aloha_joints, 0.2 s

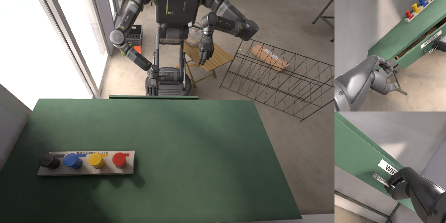R joints 56 33 -94 86 -45 -64 118, 611 -140 714, 76 0 -65, 65 0 76, 0, tips 16 45 122, 25 49 124, 5 43 121, -10 42 56, -22 42 51. L joints 72 46 -65 134 35 -91 71, 463 133 913, 20 -3 -98, -98 8 -21, 36, tips 15 -21 125, 24 -72 125, 6 -72 125, -10 -40 66, -21 -39 60. Torso joints 219. Base. Camera 1238 -128 1529, -55 7 -83, 3 100 6
[1.256, 0.811, -1.141, 2.332, 0.606, -1.588, 1.233, 0.37, 0.015, -0.021, 0.125, 0.024, -0.072, 0.125, 0.006, -0.072, 0.125, -0.010, -0.040, 0.066, -0.021, -0.039, 0.060, 0.971, 0.574, -1.639, 1.501, -0.786, -1.124, 2.053, 0.00, 0.016, 0.045, 0.122, 0.025, 0.049, 0.124, 0.005, 0.043, 0.121, -0.010, 0.042, 0.056, -0.022, 0.042, 0.051, 0.219, 0.000, 0.000, 0.000]

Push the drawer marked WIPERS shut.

[1.253, 0.812, -1.143, 2.332, 0.603, -1.586, 1.233, 0.38, 0.015, -0.021, 0.125, 0.023, -0.073, 0.126, 0.006, -0.072, 0.125, -0.010, -0.040, 0.066, -0.021, -0.039, 0.059, 1.001, 0.543, -1.629, 1.429, -0.769, -1.078, 2.067, 0.00, 0.020, 0.073, 0.107, 0.019, 0.035, 0.117, 0.005, 0.037, 0.117, -0.010, 0.042, 0.056, -0.021, 0.041, 0.051, 0.220, 0.000, 0.000, 0.000]
